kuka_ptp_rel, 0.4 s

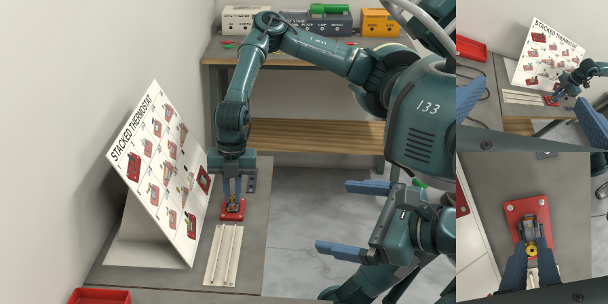R joints 114 33 -125 101 -73 66 168, 463 -157 46, 1 0 -100, -95 32 0, 13. L joints 22 36 33 122 -83 91 2, 414 292 269, 60 -77 -23, -67 -64 37, 110. Torso joints 295. Base. Camera 757 943 754, -22 -86 -46, -96 26 -2

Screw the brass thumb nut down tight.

R: PTP_REL {A1 0.02, A2 0.02, A3 -0.04, A4 0.04, A5 0.01, A6 -0.06, A7 1.61}
R: GRIP(22.9)
